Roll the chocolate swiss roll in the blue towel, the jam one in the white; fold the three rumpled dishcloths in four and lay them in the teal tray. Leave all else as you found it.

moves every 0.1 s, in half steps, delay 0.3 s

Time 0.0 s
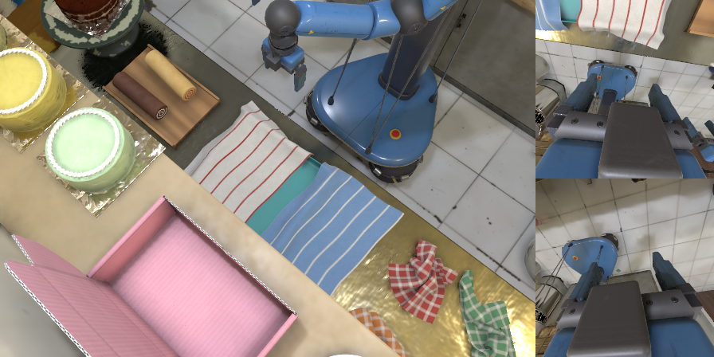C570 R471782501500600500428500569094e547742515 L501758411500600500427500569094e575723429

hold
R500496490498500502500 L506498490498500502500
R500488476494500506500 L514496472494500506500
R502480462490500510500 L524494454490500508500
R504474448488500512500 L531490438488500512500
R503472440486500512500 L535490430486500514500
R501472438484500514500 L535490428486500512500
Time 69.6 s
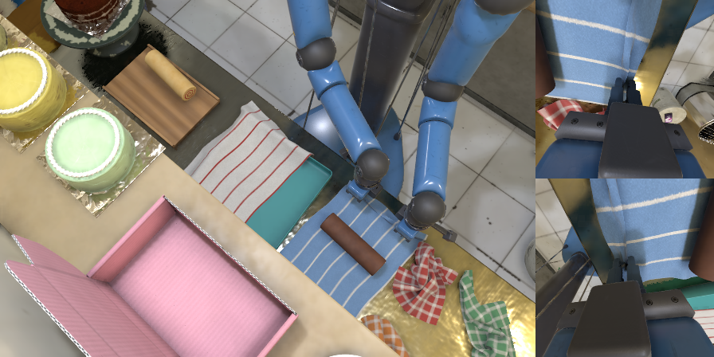C570 R552812345500600500431500427012e521744418 L582812318501600500569500573010e599751396

R498506500500500500508
hold
hold
R500506500500500502493 L500506502500500500495
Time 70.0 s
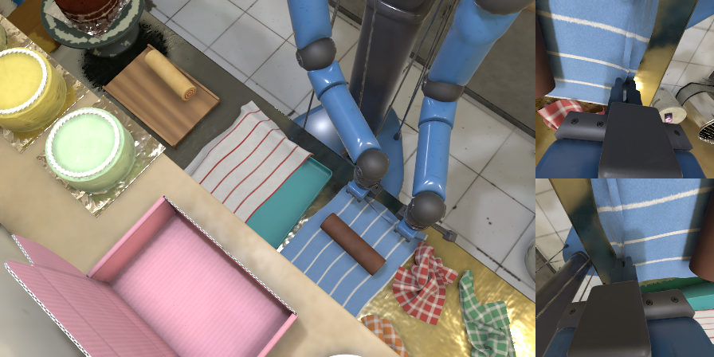C570 R553812345500600500431500427003e521744418 L582812318501600500569500573011e599751396

R500508500502500502493 L500508502500500500495
R498508502502500500495 L500508500500500500495
hold
hold
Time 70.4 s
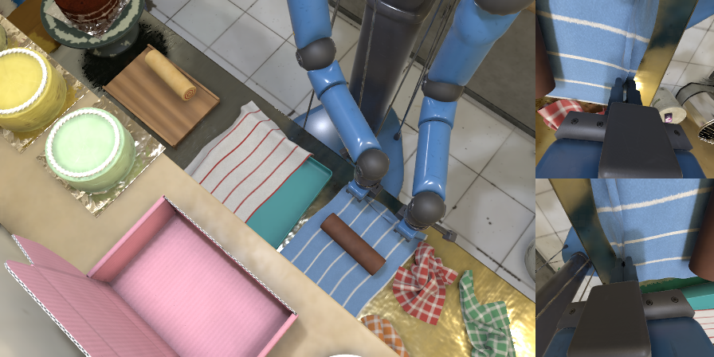C570 R553812345500600500431500427004e521744418 L582812318501600499569500573009e599751396

hold
hold
L502506500
hold
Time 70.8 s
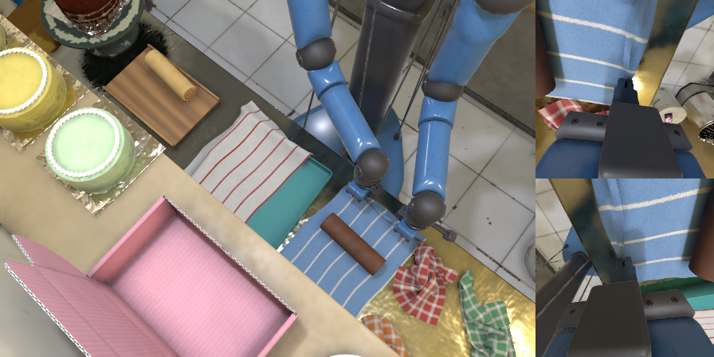C570 R553812345500600500431500427002e521744418 L582812318501600499569500573002e599751396

L500508500
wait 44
R500496502500502502500 L500494498500502502500
R500484502498502504500 L498482496500502504500
R498466498 L494468494498500504500
R492456494496500504500 L492456494498500504500
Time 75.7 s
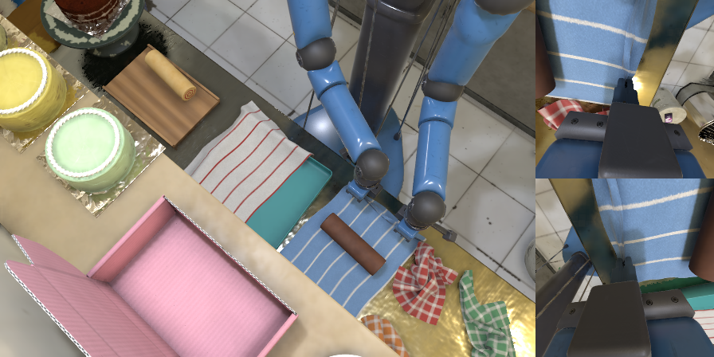C570 R552812345500600500431500427002e521744418 L582812318500600500569500573002e599751396

R488456490496500504500 L490454492496500504500
R488458490496500504500 L488458488496500504500
R488460486496500504500 L486462486496500504500
R486464482496500504500 L486464484496500504500
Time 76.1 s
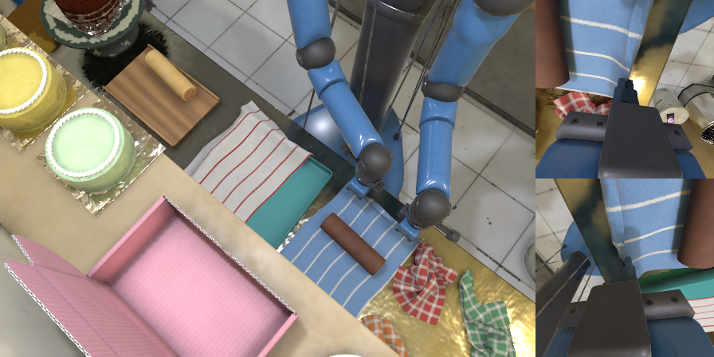C570 R551804344497600497431496428002e521744419 L580804317497600498569503572002e599751396

R484466480496500504500 L484466482
R482468480496500504500 L482468480496500502500
R478470480 L480470478
R476472478 L476472476500500502500
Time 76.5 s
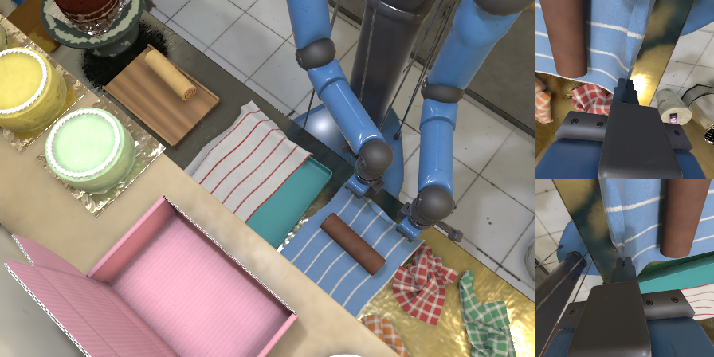C570 R548796341495600494431492428002e521744418 L577796314494600495569507572002e599751394

R476476474 L474476474
R476480472502500500500 L476480472502500500500
R476484472502500498500 L476484472502500498500
R474488472502500498500 L474488474502500498500
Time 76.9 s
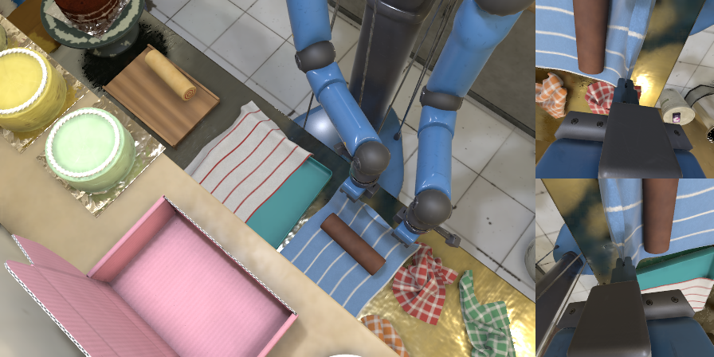C570 R544789337493600493431490428002e521743415 L572789308493600494569509572002e597751388

R474492474502500498500 L474492474502500498500
R474496474 L474494474502500498500
R474500472502500498500 L474500472502500496500
R472504472506500496500 L472504470504500496500
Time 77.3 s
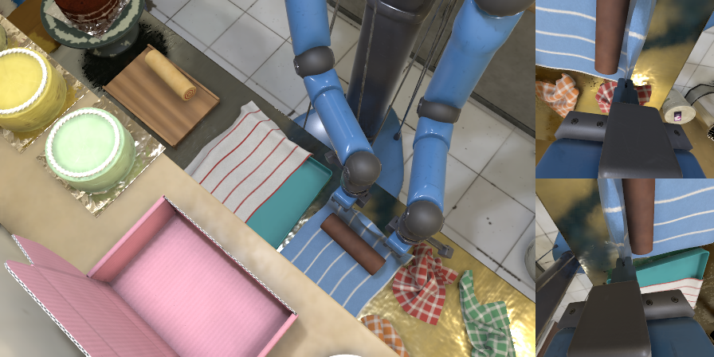C570 R538786330495600495431493428002e520740410 L567786302494600495569507572002e594750379

R472508470508502492500 L474508472508500494500
R474512472508502490500 L476512474510500492500
R478516476508500492500 L476516476510500490500
R480520480510500492500 L480520478510500490500
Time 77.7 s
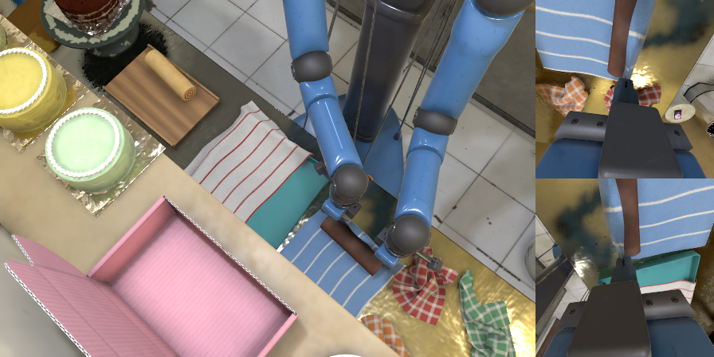C570 R532786324497600498431497428002e518737404 L561786296498600498569503572002e590748371

R482526482512500488500 L482526480510500490500
R484530482512500486500 L484530482512500488500
R488530486512500488500 L488530488514500488500
R492526492512500490500 L492528492512500488500
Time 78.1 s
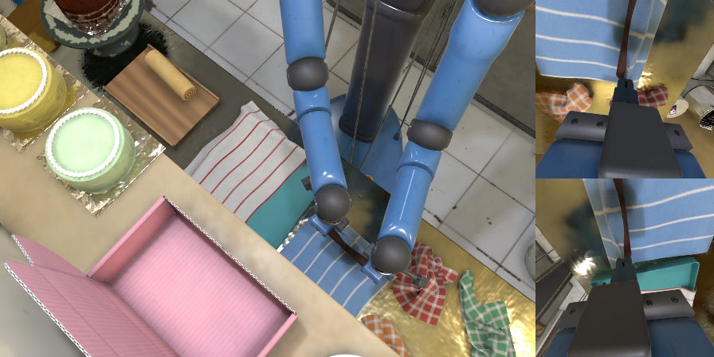C570 R527791319505600506431508428002e515732396 L556791291505600507569491572002e585744361

R496520496510500490500 L496520496508500492500
R498512498506500492500 L498512500506500494500
R500504502
R500502502
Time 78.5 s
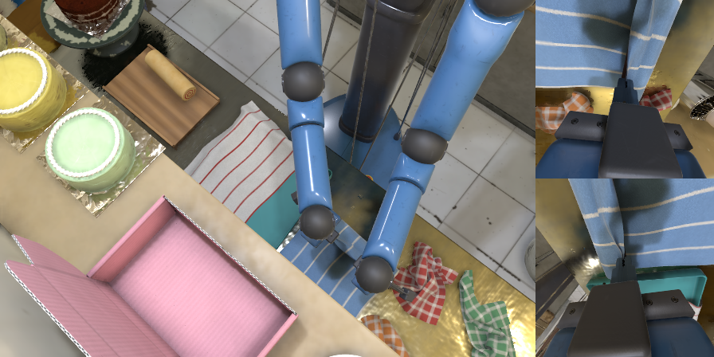C570 R525797316514598515432521429002e512724386 L553797288514598516568478570002e579739352

hold
R500498500502500500500
hold
hold
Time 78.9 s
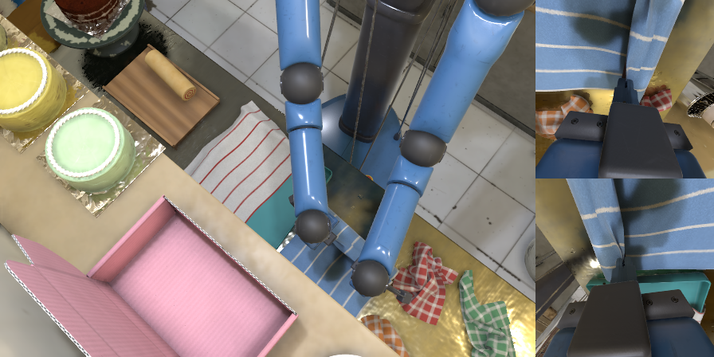C570 R524799316516597517433524430002e511721383 L553798288516597518567476570002e578737350

hold
R498498498500500500517 L500498500500500500518
R494496496 L496496498
R490498490496500504500 L490500490496500504500
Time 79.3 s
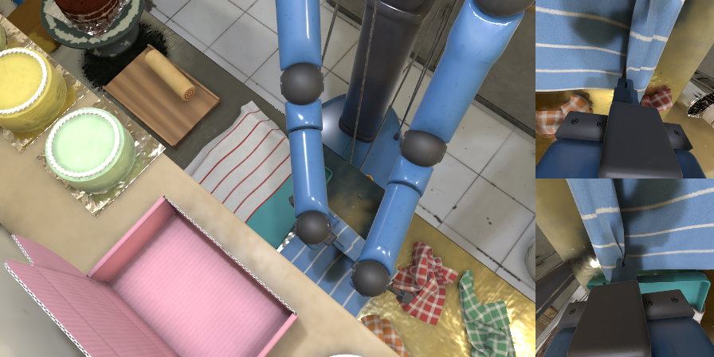C570 R524798316516597518433524430002e511720383 L553798288516597518567476570002e578737350

R486504484492500508500 L486504484492500508500
R484510482488500510500 L486510484488500510500
R484514484486500512500 L484514484486500512500
R484514484486500512500 L484514484486500512500
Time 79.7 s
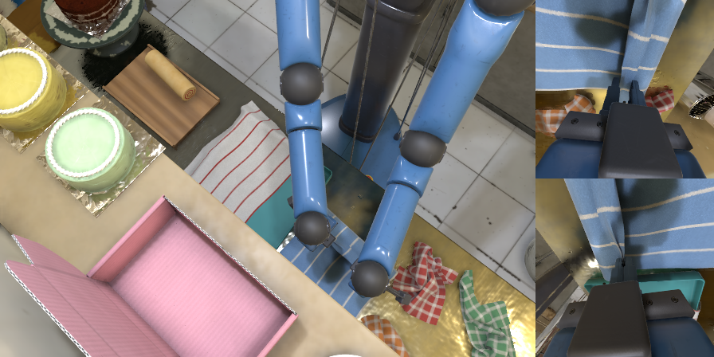C570 R523798314514598516432521429011e511720382 L552798287514598516568478570020e578737349

R484510482486500512500 L484510484488500512500
R486500484488500512500 L484504484488500512500
R488490486490500510500 L486492486490500510500
R492476492492500508500 L494476492492500508500
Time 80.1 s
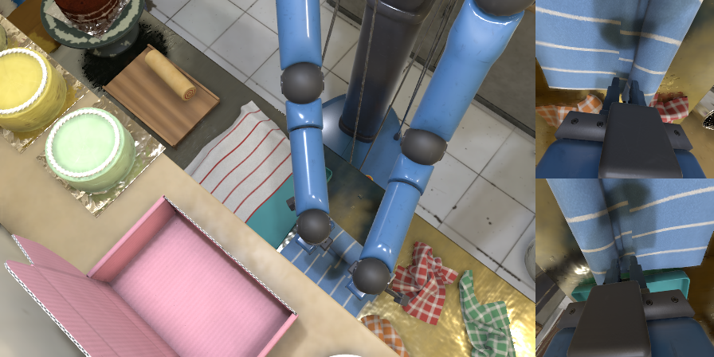C570 R519801311506600506431508428019e511721384 L548801283506600506569491572020e579738351

R498464500492500508500 L500464498492500508500
R508458508492500506500 L506456508492500508500
R512458512494500506500 L510456514494500506500
R508474510 L510474512
